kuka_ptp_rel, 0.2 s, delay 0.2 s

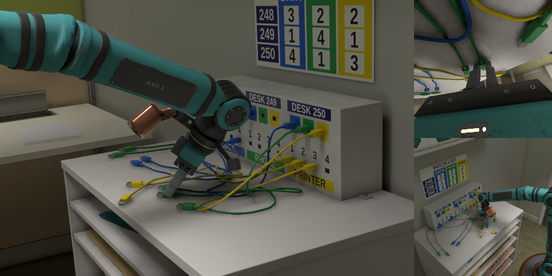R joints 8 8 107 25 91 -138, 630 16 18, -33 48 -81, -82 -57 0, 13. Camera -194 -963 436, 67 70 -24, 71 -70 -6

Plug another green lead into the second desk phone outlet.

PTP_REL {A1 0.19, A2 0.26, A3 -4.15, A4 0.03, A5 3.59, A6 1.50}
GRIP(0.4)
